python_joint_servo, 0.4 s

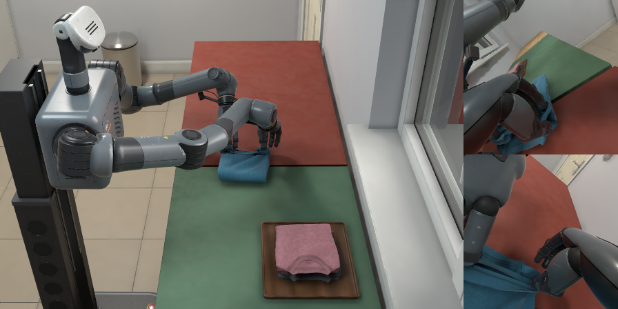R joints 83 -3 -77 50 85 -45 -7, 570 280 41, 0 -1 -100, 28 96 -1, 22, tips 17 27 123, 25 66 125, 6 66 125, -14 66 121. L joints -3 44 11 116 97 -92 -63, 430 281 41, 3 -24 -97, -11 96 -25, 22, tips 17 -27 123, 25 -66 125, 6 -66 124, -14 -66 121. Torso joints 648. Base. Camera 507 -1435 1224, -3 81 -58, 100 2 -1
right.servo_j([1.443, -0.052, -1.338, 0.881, 1.483, -0.787, -0.124])
right.gripper.move(0.022)
right.move_thumb(0.017, 0.027, 0.123)
right.move_index(0.025, 0.066, 0.125)
right.move_middle(0.006, 0.066, 0.125)
right.move_ring(-0.014, 0.066, 0.121)
left.servo_j([-0.056, 0.773, 0.186, 2.016, 1.693, -1.601, -1.092])
left.gripper.move(0.022)
left.move_thumb(0.017, -0.027, 0.123)
left.move_index(0.025, -0.066, 0.125)
left.move_middle(0.006, -0.066, 0.124)
left.move_ring(-0.014, -0.066, 0.121)
torso.move(0.648)
base.move(0.000, 0.000, 0.000)

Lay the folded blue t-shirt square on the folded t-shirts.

right.servo_j([1.488, -0.085, -1.385, 0.825, 1.546, -0.759, -0.110])
right.gripper.move(0.034)
right.move_thumb(0.017, 0.021, 0.123)
right.move_index(0.025, 0.072, 0.125)
right.move_middle(0.006, 0.072, 0.125)
right.move_ring(-0.015, 0.073, 0.121)
left.servo_j([-0.077, 0.774, 0.211, 2.021, 1.694, -1.595, -1.085])
left.gripper.move(0.034)
left.move_thumb(0.017, -0.021, 0.123)
left.move_index(0.025, -0.073, 0.125)
left.move_middle(0.006, -0.072, 0.124)
left.move_ring(-0.014, -0.072, 0.121)
